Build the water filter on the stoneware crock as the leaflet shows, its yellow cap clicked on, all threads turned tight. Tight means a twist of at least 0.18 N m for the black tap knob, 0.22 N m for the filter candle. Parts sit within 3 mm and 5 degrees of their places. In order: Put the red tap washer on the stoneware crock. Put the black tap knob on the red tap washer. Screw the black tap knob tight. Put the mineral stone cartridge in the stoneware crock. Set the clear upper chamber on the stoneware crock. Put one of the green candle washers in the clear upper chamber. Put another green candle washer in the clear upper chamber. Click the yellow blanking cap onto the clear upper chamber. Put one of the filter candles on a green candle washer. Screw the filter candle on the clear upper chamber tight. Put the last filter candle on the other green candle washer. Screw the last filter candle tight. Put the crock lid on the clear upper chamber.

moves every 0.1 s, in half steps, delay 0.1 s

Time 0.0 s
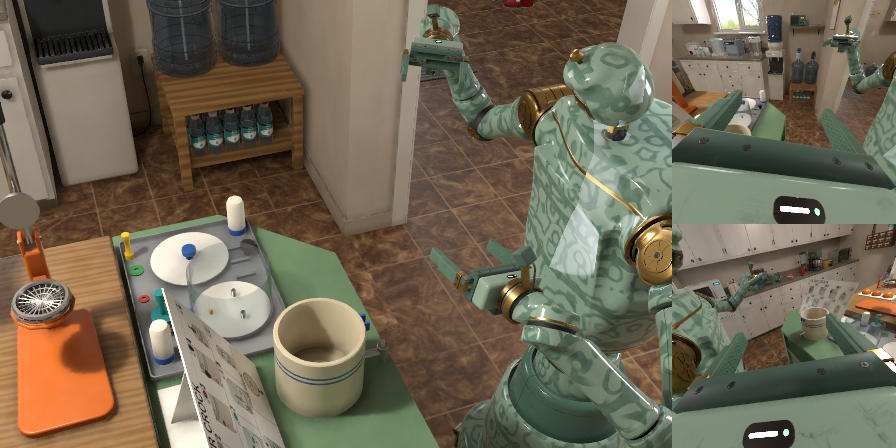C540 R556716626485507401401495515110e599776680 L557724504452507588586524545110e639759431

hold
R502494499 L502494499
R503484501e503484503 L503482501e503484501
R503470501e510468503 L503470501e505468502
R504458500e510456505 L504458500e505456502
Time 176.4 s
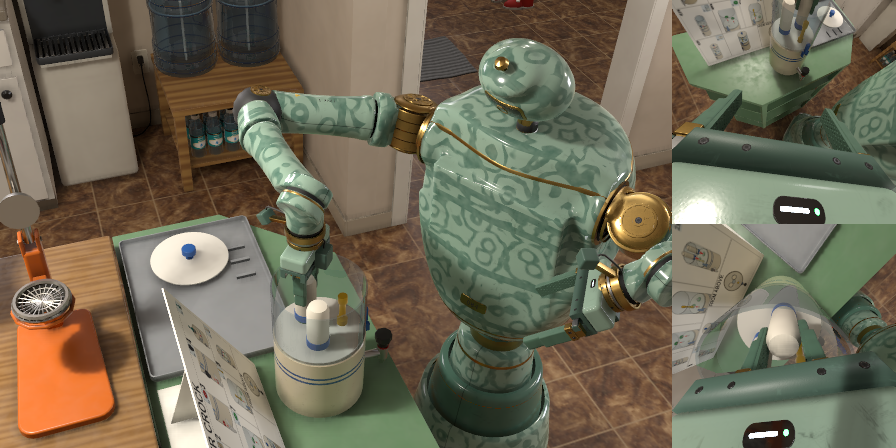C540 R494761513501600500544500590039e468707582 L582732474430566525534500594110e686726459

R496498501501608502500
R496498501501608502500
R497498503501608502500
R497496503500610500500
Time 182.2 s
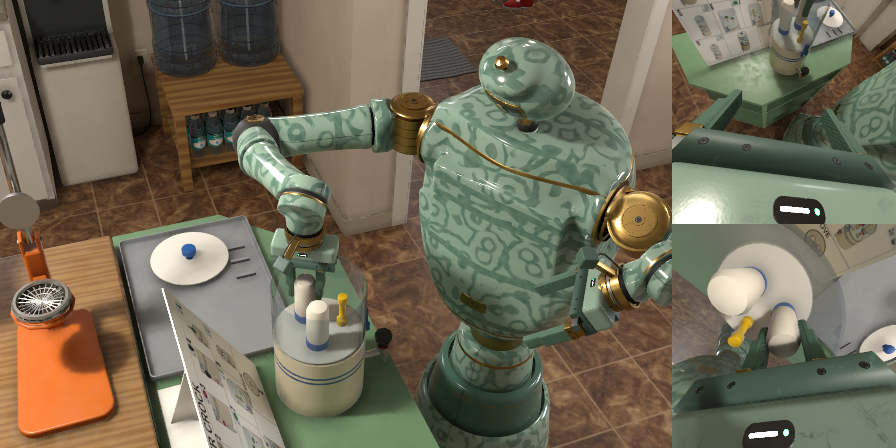C540 R494761513500600500404500526039e467722579 L582732474430566525534500594110e686726459

R496498501500606500500
R496498501500608500500
R496498501501610502500
R496498501501608502500
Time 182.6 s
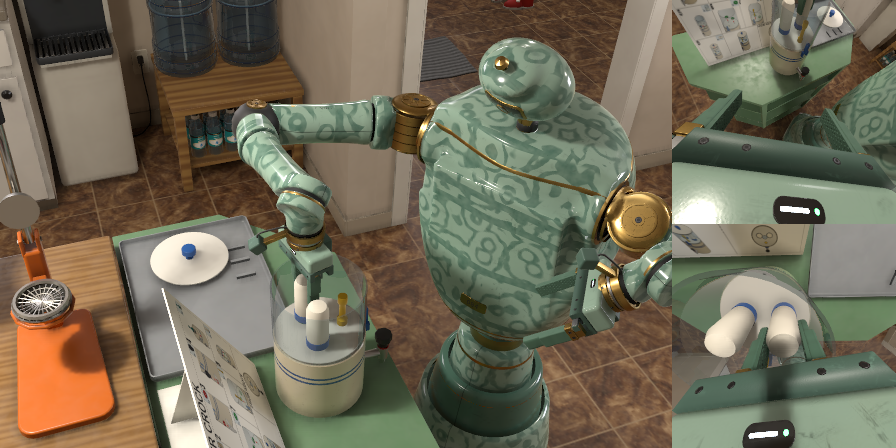C540 R494761513501600500455501589039e467715581 L582732474430566525534500594110e686726459

R494498502501606502500
R494498502500608500500
R494498502501608502500
R494498502501608502500
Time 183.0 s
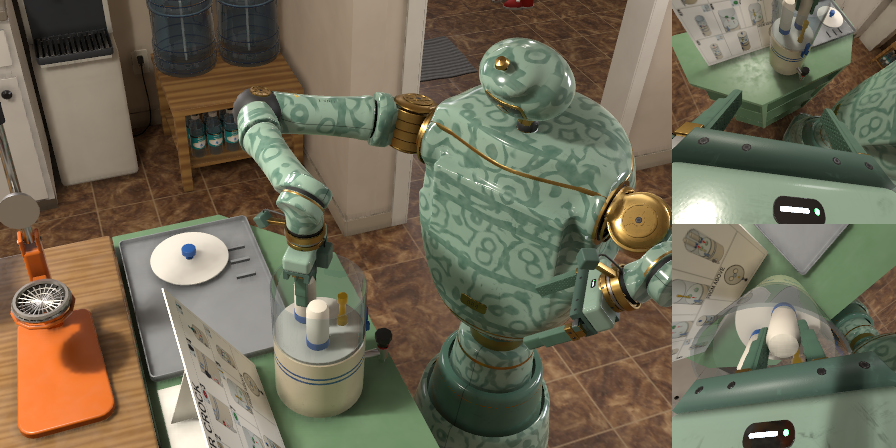C540 R494761513501600499535500594039e467708582 L582732474430566525534500594110e686726459

R495498504501608502500
R495498504501608502500
R495498504501608502500
R497498503500608500500
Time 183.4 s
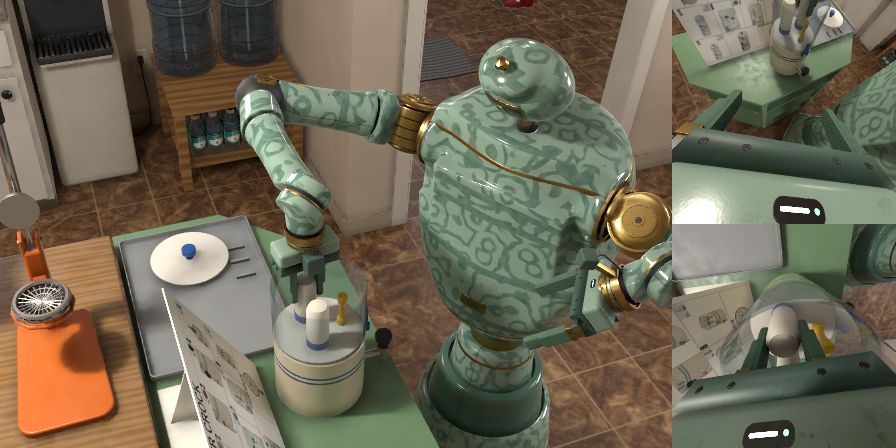C540 R494761513500600499593500536039e469701582 L582732474430566526534500594110e686726459

R497498503500606500500
R497498503500608500500
R499498503500608500500
R499498503500608500500
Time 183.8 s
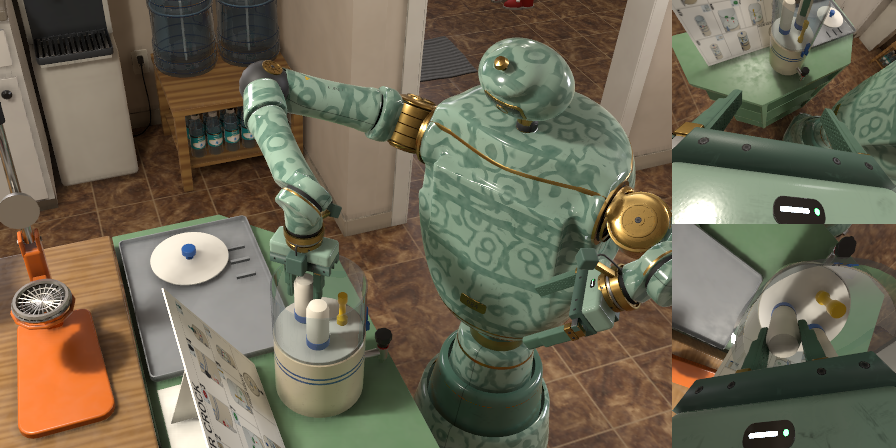C540 R493761513500600499590500456039e472694582 L582732474430566526534500594110e686726459

R499496503500608500500
R501496502500608500500e515472499
R501496502500600500500e503494501
R501496502498562501500
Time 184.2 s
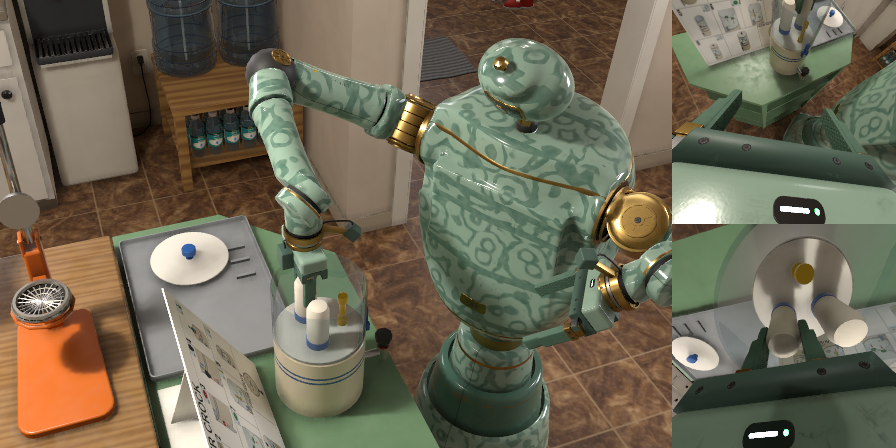C540 R493761513500600501528501404039e475687581 L582732474430567525534500594110e686726459

hold
hold
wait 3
R500494500
R501492502
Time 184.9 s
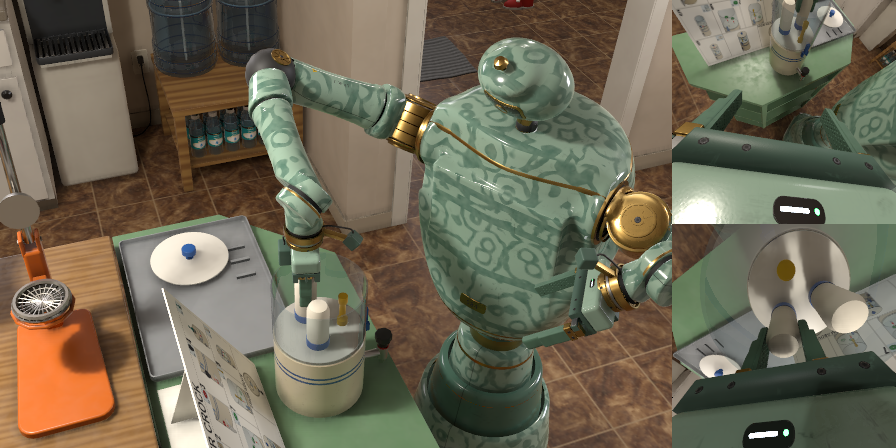C540 R493761514500600500511501401039e475687581 L582732474430567525534500594110e686726459

hold
hold
hold
R502496499500500500510
hold
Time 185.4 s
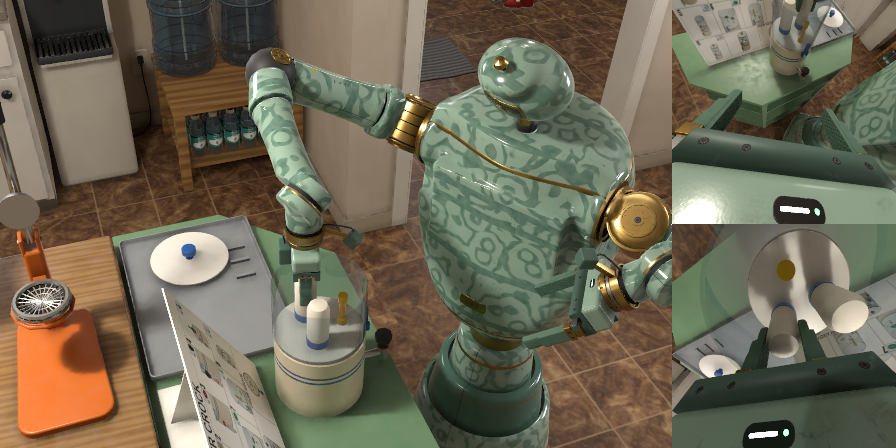C540 R493761514499600500511500401039e475687582 L582732474430567525534500594110e686726459

R501496502
hold
R501500502500478500500
R500500500500438500500
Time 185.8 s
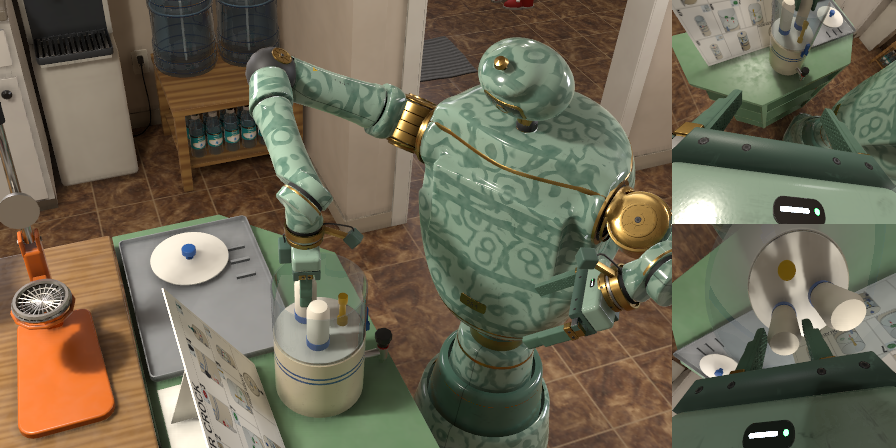C540 R493760514499600500513500401049e475687582 L582732474430567525534500594110e686726459

R500500500500410500500
R501502502500402500500
R501502502500400500500
R501500502501400502500
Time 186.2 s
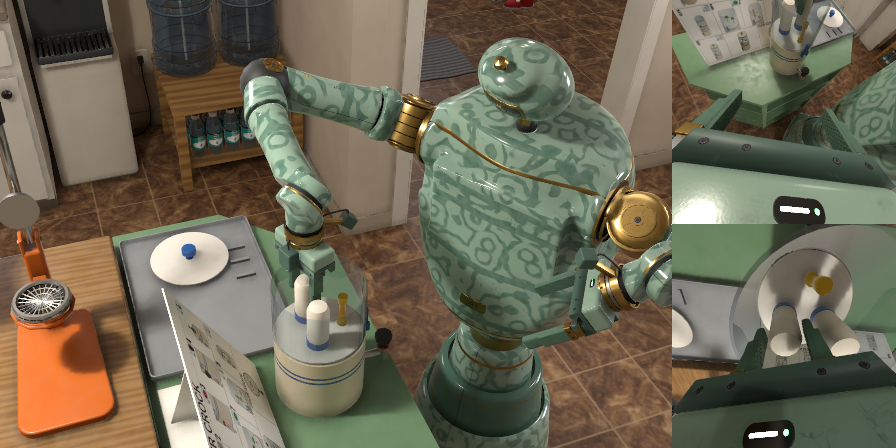C540 R493761514500600500572500431049e472693582 L582732474430567525534500594110e686726459

R501500502501402502500
R501500502502402499500
R500500500502402499500
R500500500500402500500
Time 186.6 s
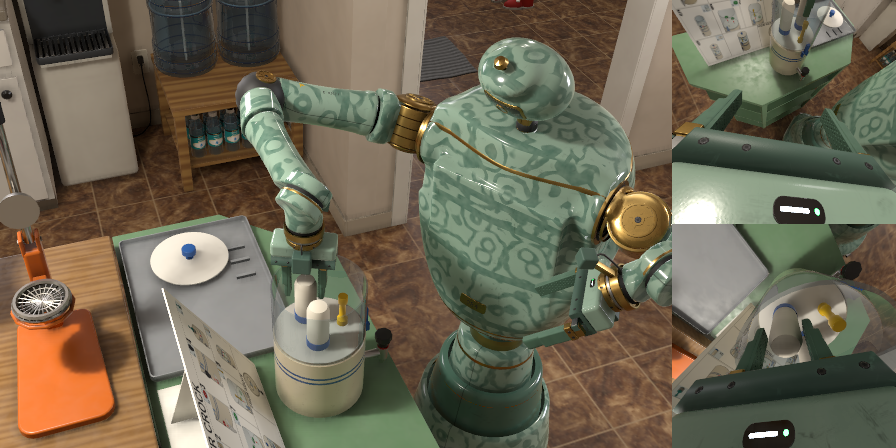C540 R493760514500600500600500501049e469700582 L582732474430567525534500594110e686726459

R501500502501402502500
R501500502501402502500
R503500501500400500500
R501500502500400500500
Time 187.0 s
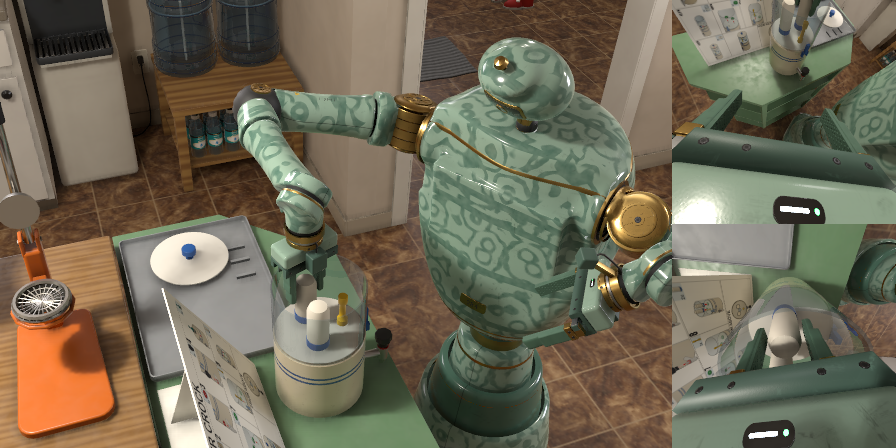C540 R493760514500600500571500570049e468706582 L582732474430567525534500594110e686726459

R500500500500402500500
R500500500500402500500
R501500502500400500500
R501500502500402500500
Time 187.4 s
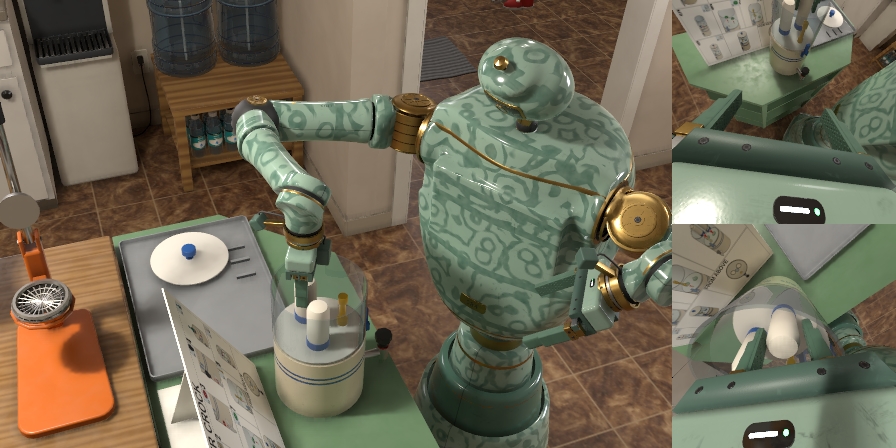C540 R493760513500600500502500600049e467713581 L582732474430567525534500594110e686726459

R501500502500402500500
R500500500500402500500
R502500499500402500500e500536494
R503500501500400500500
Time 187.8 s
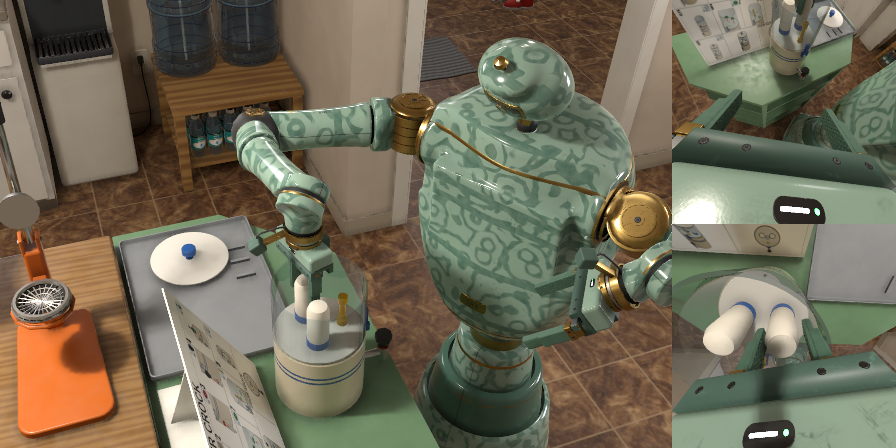C540 R493760513501600500433500574049e466719580 L582732474430567525534500594110e686726459

R501500502501400502500
R501500502500402500500
R500500500500424500500
R500500500500466500500
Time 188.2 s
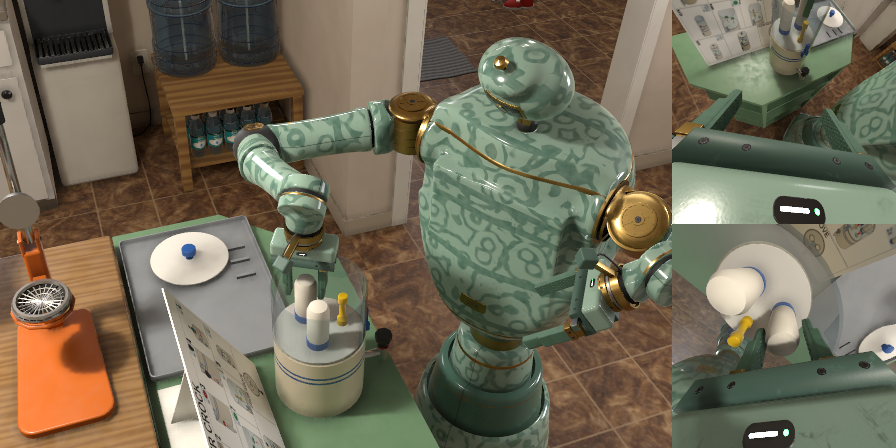C540 R493760514500600500400500509049e467726578 L582732474430567525534500594110e686726459

hold
hold
R501500502500500500460
R500500500500500500460
